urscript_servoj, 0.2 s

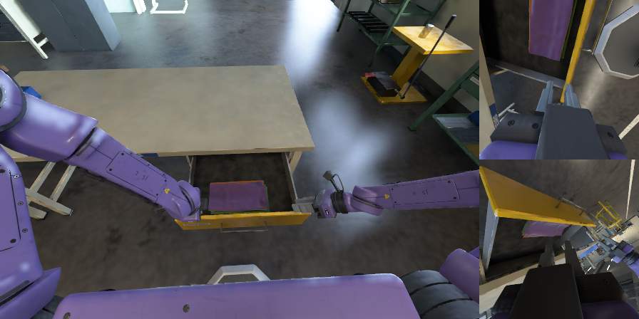R joints 140 56 -12 128 43 -24 63, 355 -222 858, 22 72 -66, -71 58 40, 24. L joints 131 12 28 136 -106 -41 44, 365 129 862, 28 0 -96, -96 0 -28, 24. Torso joints 770. Base. Head -3 54. Camera 121 -4 1476, 58 -3 -81, -5 -100 0
servoj([2.4447, 0.9778, -0.2041, 2.2302, 0.7523, -0.4262, 1.1051]) # right
rq_move(190) # right
servoj([2.2907, 0.2128, 0.4973, 2.3737, -1.8538, -0.7077, 0.7665]) # left
rq_move(190) # left
set_torso([0.770])
set_base([0.000, 0.000, 0.0000])
set_head([-0.0531, 0.9487])

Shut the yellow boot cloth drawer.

servoj([2.4485, 0.9786, -0.2079, 2.2323, 0.7519, -0.4262, 1.1030]) # right
servoj([2.2724, 0.1964, 0.5170, 2.3850, -1.8931, -0.7608, 0.8514]) # left
rq_move(255) # left
set_base([0.000, 0.000, 0.0004])
